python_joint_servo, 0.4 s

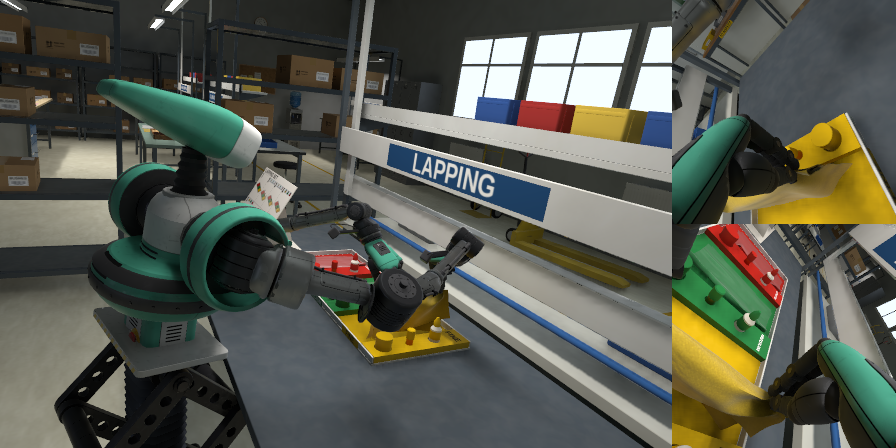R joints 77 37 -53 59 93 -65 -60, 680 -219 997, 27 3 -96, 40 91 14, 0, tips 16 39 126, 25 50 126, 4 47 125, -10 43 56, -22 42 51. L joints 74 1 -59 75 71 -75 -36, 500 -168 998, 19 -2 -98, 9 100 0, 0, tips 16 -43 126, 25 -53 126, 7 -52 126, -10 -43 56, -22 -41 51. Torso joints 263. Base. Camera -373 -892 1491, 66 70 -27, 75 -66 11
right.servo_j([1.337, 0.644, -0.924, 1.025, 1.616, -1.143, -1.042])
right.gripper.move(0.000)
right.move_thumb(0.016, 0.039, 0.126)
right.move_index(0.025, 0.050, 0.126)
right.move_middle(0.004, 0.047, 0.125)
right.move_ring(-0.010, 0.043, 0.056)
right.move_little(-0.022, 0.042, 0.051)
left.servo_j([1.294, 0.019, -1.029, 1.310, 1.237, -1.303, -0.631])
left.gripper.move(0.000)
left.move_thumb(0.016, -0.043, 0.126)
left.move_index(0.025, -0.053, 0.126)
left.move_middle(0.007, -0.052, 0.126)
left.move_ring(-0.010, -0.043, 0.056)
left.move_little(-0.022, -0.041, 0.051)
torso.move(0.263)
base.move(0.000, 0.000, 0.000)

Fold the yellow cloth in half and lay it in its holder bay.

right.servo_j([1.302, 0.612, -0.956, 0.991, 1.653, -1.066, -1.074])
right.move_thumb(0.017, 0.062, 0.117)
right.move_index(0.021, 0.040, 0.122)
right.move_middle(0.005, 0.039, 0.120)
right.move_little(-0.021, 0.041, 0.051)
left.servo_j([1.238, 0.069, -1.032, 1.319, 1.247, -1.284, -0.690])
left.move_thumb(0.017, -0.065, 0.117)
left.move_index(0.021, -0.042, 0.121)
left.move_middle(0.006, -0.042, 0.120)
left.move_ring(-0.010, -0.042, 0.056)
torso.move(0.262)
